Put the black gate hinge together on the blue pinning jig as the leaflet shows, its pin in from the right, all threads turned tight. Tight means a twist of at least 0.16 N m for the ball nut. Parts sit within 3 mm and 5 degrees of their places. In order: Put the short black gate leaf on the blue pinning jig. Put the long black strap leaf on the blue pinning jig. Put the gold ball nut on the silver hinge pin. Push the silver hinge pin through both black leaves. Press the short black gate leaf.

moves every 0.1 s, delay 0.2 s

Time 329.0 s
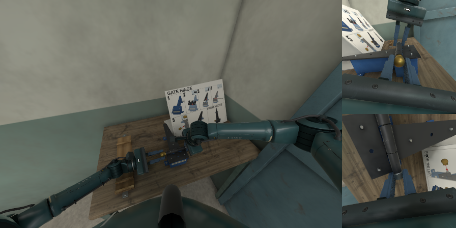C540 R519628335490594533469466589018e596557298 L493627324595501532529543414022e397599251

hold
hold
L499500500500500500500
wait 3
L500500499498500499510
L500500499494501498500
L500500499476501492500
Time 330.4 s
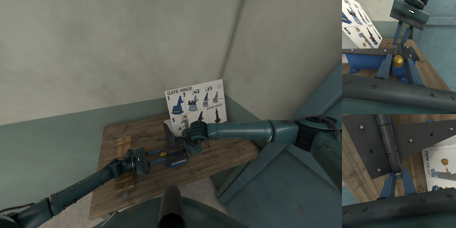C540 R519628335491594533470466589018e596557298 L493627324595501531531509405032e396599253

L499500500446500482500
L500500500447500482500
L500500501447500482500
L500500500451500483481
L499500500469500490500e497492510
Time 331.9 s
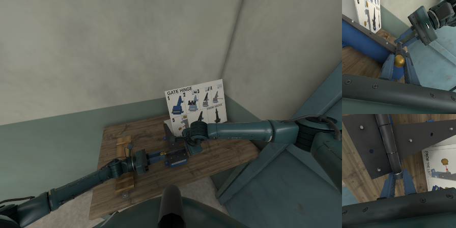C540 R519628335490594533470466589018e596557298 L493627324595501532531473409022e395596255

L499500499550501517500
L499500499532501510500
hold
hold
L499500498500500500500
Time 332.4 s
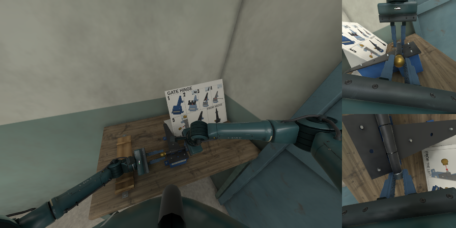C540 R519628335490594533469466589018e596557298 L493627324595500532526559423022e399602249

hold
L499500498499501500500
hold
hold
L499500500500500500500
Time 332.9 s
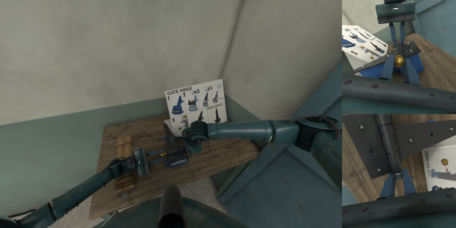C540 R519628335490594533469466589018e596557298 L493627324595500532525561425022e399602249

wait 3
L499500499498500499510
L500500499494501498500
L500500499479501493500
L500500500464500488500
L499500500457500485500
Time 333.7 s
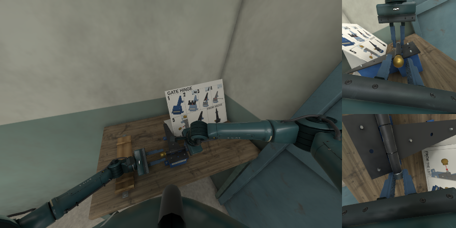C540 R519628335491594533470466589018e596557298 L493627324595500532526555421032e399602249

L499500500456500485500
L499500500455500485500
L500500500455500485500e492489512
L500500500455500485500
L499500501456500485500
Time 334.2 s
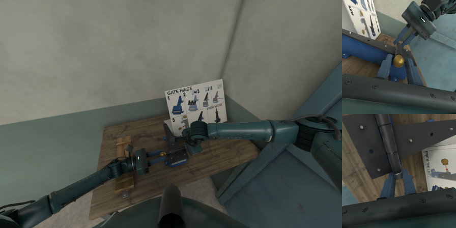C540 R519628335491594533470466589018e596557298 L493627324595500532531475408032e396598254

L499500501456500485500
L500500500455500485500
L500500500455500485500
L499500500459500486482
L499500500475500492500
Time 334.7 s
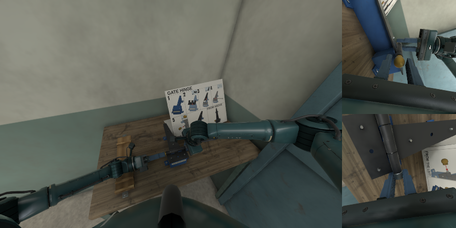C540 R519628335491594533470466589018e596557298 L493627324595500532514410459032e393593259

L499500500496500499500
L500500500522500507500e501502498
L500501500542500514500
L500500500552500518500
L500500500554500518500
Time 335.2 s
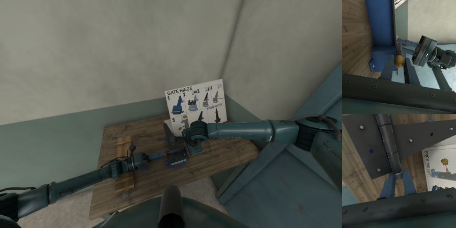C540 R519628335491594533470466589018e596557298 L493627324595500532511406467022e392591261

L500500500554500518500
L500500500554500518500
L500500499554501518500
L500500499553501518500e507509490
L500500499553501517500
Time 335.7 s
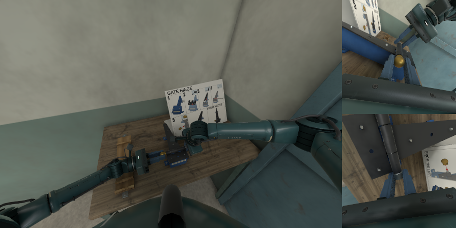C540 R519628335491594533470466589018e596557298 L493627324595501532532483407022e395597255

L500500499550501516500
L500501499532501510500
L500501499512500504500
hold
hold
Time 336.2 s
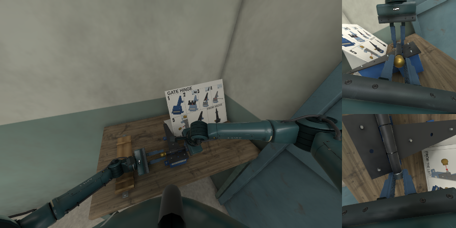C540 R519628335491594533469466589018e596557298 L493627324595500532525560424022e399602249

L499501498498501499510
L498501498494501498500
L498500500476500492500
L499499501457500486500e490489512
L500499501448500483500
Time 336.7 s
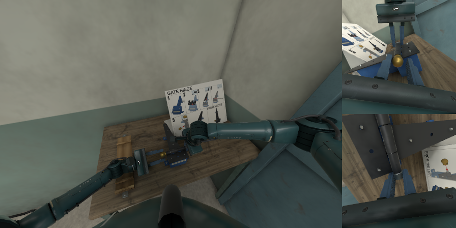C540 R519628335491594533470466589018e596557298 L493627324595500531526554420032e399602249

L499500500446500482500
L499500500446500482500
L499500500446500482500e492488513
L499500500446500482500
L499500501447500482500
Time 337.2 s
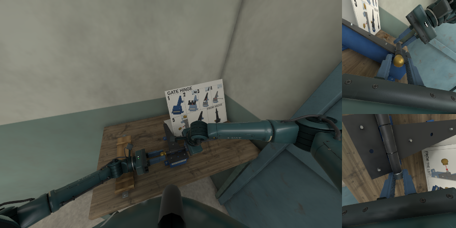C540 R519628335491594533470466589018e596557298 L493627324595500531529459414032e395597255

L500500501447500482500
L500500500450500484482
L499500500469500490500e497491509
L499500500494500498500
L499500500522500507500
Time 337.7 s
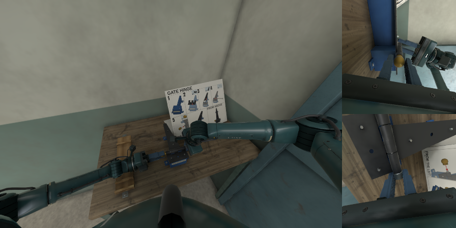C540 R519628335491594533470466589018e596557298 L493627324595501532506401485023e392591261

L499500500543500514500
L499500500552500517500
L499500500554500517490
L499500499554500517500
L500500499553500517500e506510489
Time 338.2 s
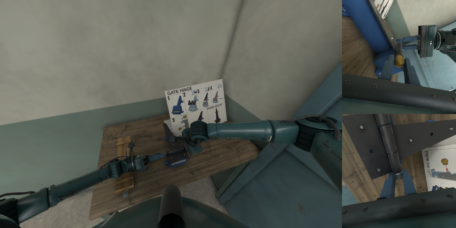C540 R519628335491594533470466589018e596557298 L493627324595501532523428434022e393593259

L500500499553501517500
L499500499554501518500
L500500499554501518500
L500500499550501516500
L499501499531501510500
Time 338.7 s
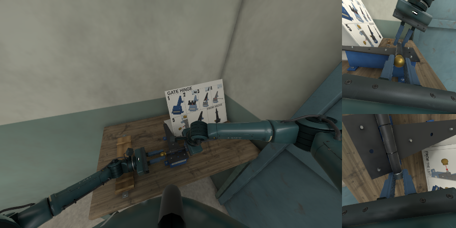C540 R519628335491594533470466589018e596557298 L493627324595501532531524408022e396599252

L499501498512501504500
hold
hold
L500501499498501500510
L500501499494501498500
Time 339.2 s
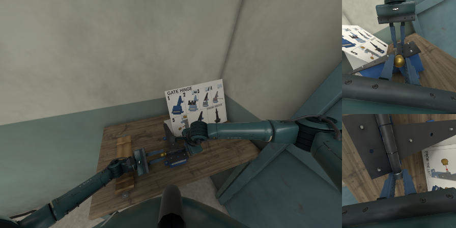C540 R519628335491594533469466589018e596557298 L493627324595500532526561425022e399602248

L500500500476500492500e494493508
L500499501457500486500
L499499501447500482500
L499500500446500482500
L499500500446500482500
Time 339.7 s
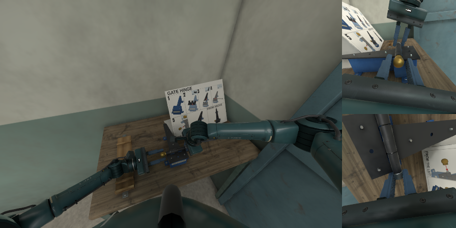C540 R519628335491594533470466589018e596557298 L493627324595501532531520407032e397600251

L500500500446500482500e492488514
L500500500446500482500
L499500501447500482500
L499500500447500482500
L499500500451500483482
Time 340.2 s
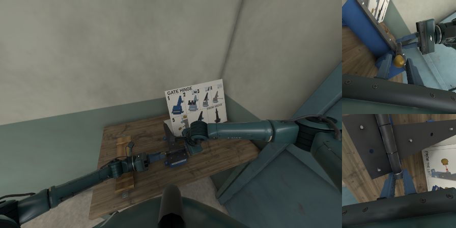C540 R519628335491594533470466589018e596557298 L493627324595501532522425438032e393594258

L499500500470500490500
L500500500494500498500
L500500500521500507500e501502498
L500501500542500514500
L500501500552500518500
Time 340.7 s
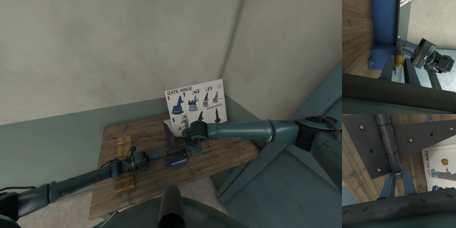C540 R519628335491594533470466589018e596557298 L493627324595500532506402483022e392591262

L500501500554500518500
L500500500554500518490
L500500500553500518500
L500500500553500517500e507510490
L500500500554501517500
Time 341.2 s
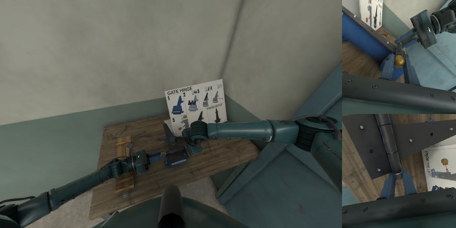C540 R519628335491594533470466589018e596557298 L493627324595501532530463412022e394596256

L500500500554501518500
L500501499550500517500
L500501499532500511500
hold
hold
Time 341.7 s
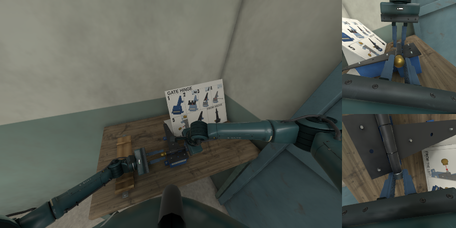C540 R519628335491594533469466589018e596557298 L493627324595500532527556422022e399601250

hold
L500501499499501500510
L499501499494501498500
L499500500476500492500
L499499501457500486500
L500499501448500482500e490488514
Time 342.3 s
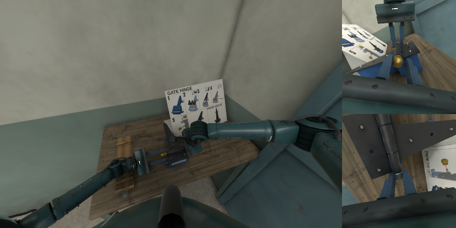C540 R519628335491594533470466589018e596557298 L493627324595500532526558422032e399602249

L499500501446500482500
L499500500447500482500
L499500500447500482500
L500500500446500482500
L499500501446500482500
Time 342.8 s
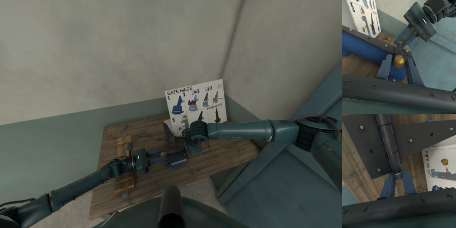C540 R519628335491594533470466589018e596557298 L493627324595500532530468410032e395596255

L500500500447500482500e495487514
L499500500451500483482
L499500501469500490500
L499500500493500498500
L500500500522500507500
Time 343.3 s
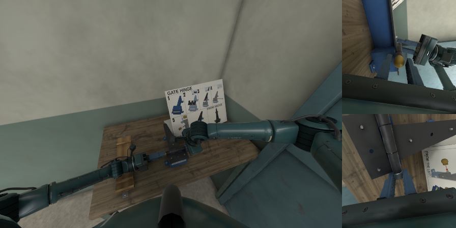C540 R519628335491594533470466589018e596557298 L493627324595500532507403479031e392591262

L500501500543500514500
L500500500552500518500
L500501500554500518500
L500501500554500518500
L500501500553500518500e505510489
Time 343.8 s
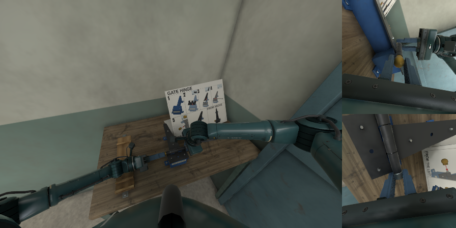C540 R519628335491594533470466589018e596557298 L493627324595501532520421442022e393593259

L500501500554500518500
L500501499554500518500
L500501499553500518500
L500501499550500516500e508509490
L500501499531501510500
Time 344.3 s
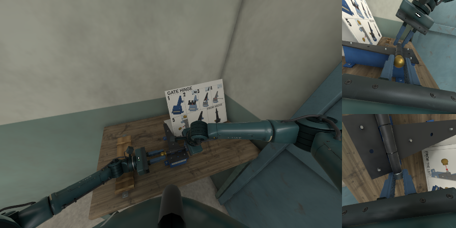C540 R519628335491594533470466589018e596557298 L493626324595501532532514406022e397599252

L500501499511501504500
L500501499502500501500
hold
hold
L499500500500500500500
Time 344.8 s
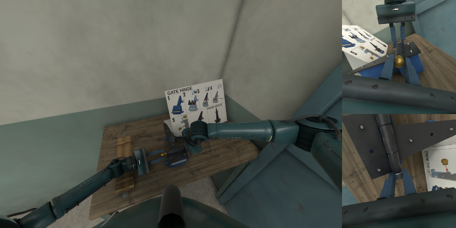C540 R519628335491594533469466589018e596557298 L493626324595500532526560425022e399602250

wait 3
L499500500498500499510
L499501499493500498500
L499500500476500492500
L500499500458500486500
L499500501448500483500
